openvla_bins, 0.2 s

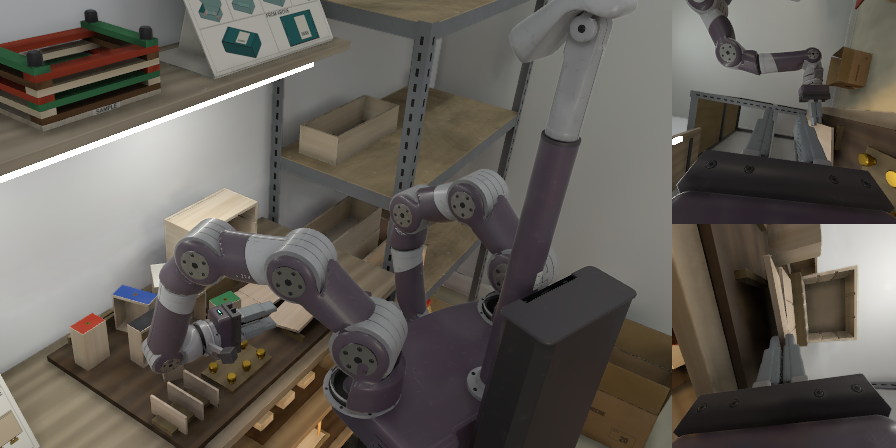R -33 202 1590, -94 -6 35, -11 -88 -45, 7. L -138 186 1348, 82 -23 52, -8 86 50, 30. Base. Camera 1042, 8 -86 -51

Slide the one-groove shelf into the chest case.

129 120 123 128 127 127 0 128 128 128 128 128 128 81 128 128 128
